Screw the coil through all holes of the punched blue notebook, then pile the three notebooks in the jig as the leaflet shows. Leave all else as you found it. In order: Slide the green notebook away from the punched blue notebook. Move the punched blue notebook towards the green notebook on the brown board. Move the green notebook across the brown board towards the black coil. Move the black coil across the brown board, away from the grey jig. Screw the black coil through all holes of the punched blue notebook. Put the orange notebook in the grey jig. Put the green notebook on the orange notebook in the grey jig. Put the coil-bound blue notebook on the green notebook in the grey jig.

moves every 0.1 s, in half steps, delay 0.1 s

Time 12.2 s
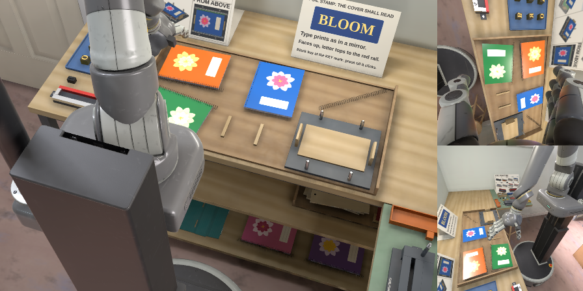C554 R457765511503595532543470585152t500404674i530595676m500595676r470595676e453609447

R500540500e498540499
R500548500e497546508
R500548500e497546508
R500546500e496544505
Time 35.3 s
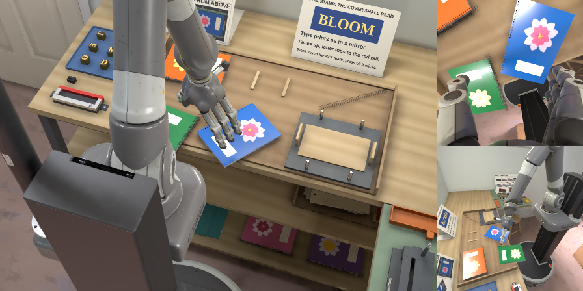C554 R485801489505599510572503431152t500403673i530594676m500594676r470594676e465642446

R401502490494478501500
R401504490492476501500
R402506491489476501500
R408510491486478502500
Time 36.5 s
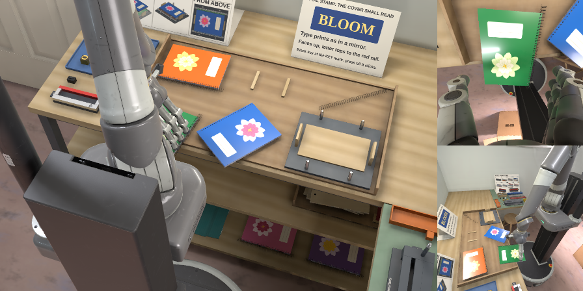C554 R449804485503600498589496455152t500403673i530594676m500594676r470594676e445644447

R500508500t500501501m500499500r500499500
R503522500
R502538501500500503500
R502554501
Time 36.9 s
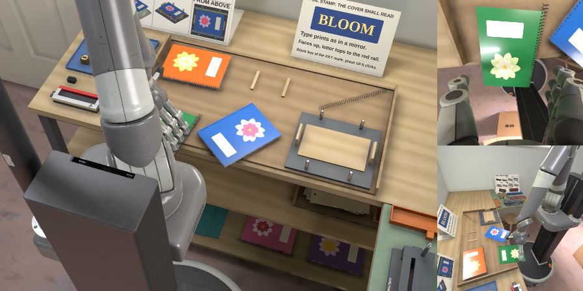C554 R449807485503600498589497455152t500403674i530594676m500593676r470593676e444645449

R503552500503500502500t500501500
R500538500
R501524498
R501518498
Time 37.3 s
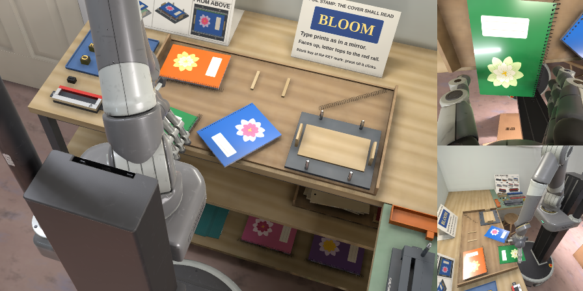C554 R449817485501600499589498455152t500405674i530594676m500593676r470593676e446652459

R500516500
R500516500
R500516500
R500516500
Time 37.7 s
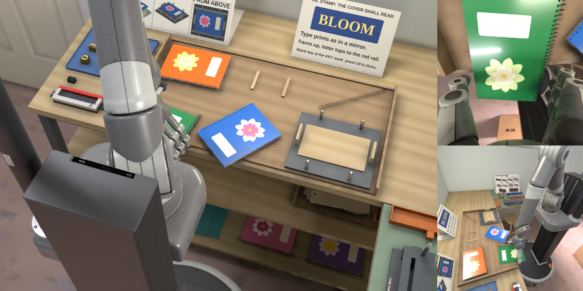C554 R449821485501600500589499455152t500404674i530594676m500593676r470593676e447655463

R500514500
R500510500
R500506500
hold
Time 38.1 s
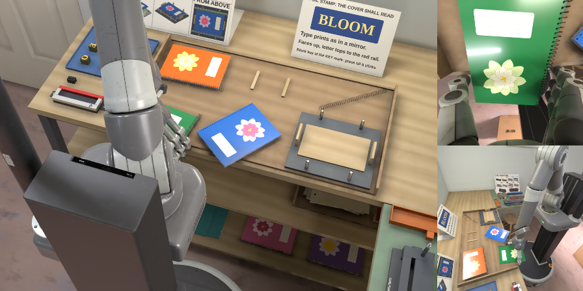C554 R449824485501600500589499455152t500404674i530594676m500593676r470593676e447658466

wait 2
Rt500505502i500495502m500496502r500498502
hold
Rr500497502
Ri500494501m500494501r500494501
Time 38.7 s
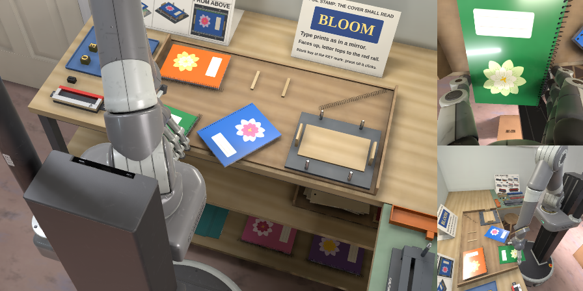C554 R449824485501600500589499455152t500408675i530590678m500590678r470592677e447658466

Rt500506500i500494500m500495500r500494500
Rt500502501r500495500
Rt500501500i500501500m500502500r500499500
Rt500510504i500495502m500495502r500496502
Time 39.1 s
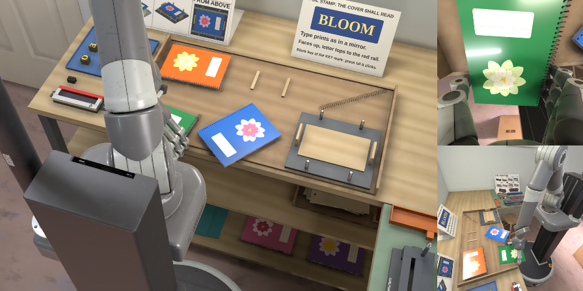C554 R449824485501600500589499455152t500409675i530586677m500586678r470586678e447658466

Rt500522507i500489504m500489504r500491504
Rt500530508i500484504m500484504r500485504
hold
Rt500529507i500484504r500485504
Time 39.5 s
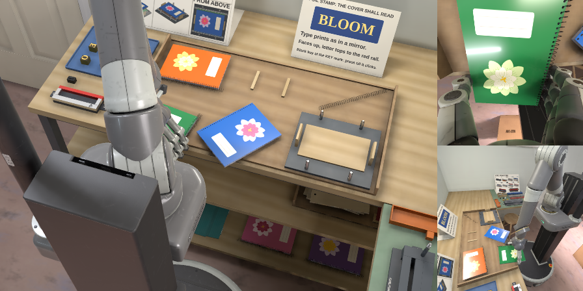C554 R449824485501600500589499455151t500411676i530585678m500585679r470585679e447658466

Ri500485504
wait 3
R502498501
R502494501
R500484500
R500474497
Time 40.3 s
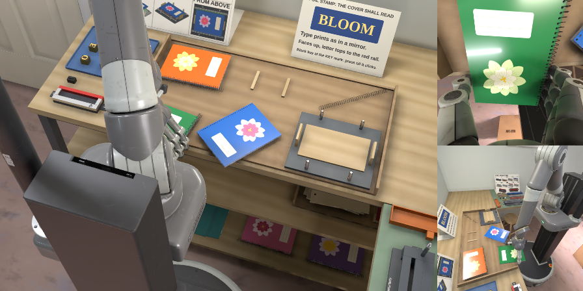C554 R449823485501600500589499455151t500411676i530585678m500585679r470585679e448657466

R501460498
R500450500
R500458500
R500472500
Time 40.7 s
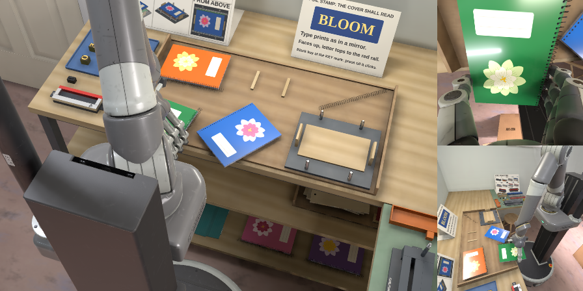C554 R449815485501600500589499455151t500411676i530585678m500585679r470585679e447651458

R500486500
hold
hold
hold
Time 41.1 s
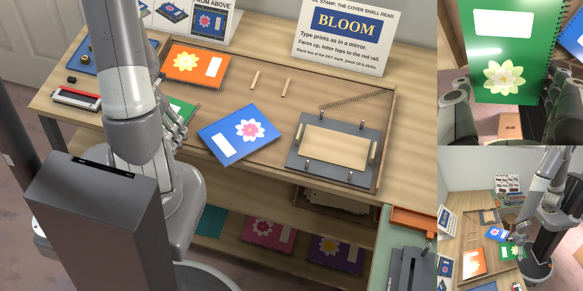C554 R449812485501600500589499455151t500411676i530585678m500585679r470585679e446648454

R514494508500494500500
R529488515500486500500
R549480526499476502500
R564476533499470502500
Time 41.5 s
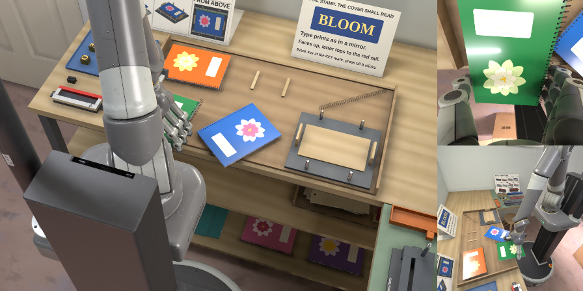C554 R453810487501600499592499462151t500411676i530585678m500585679r470585679e449648454

R571478536500466500500
R571482536500464500500
R571486536500464500500
R573490537500464500500
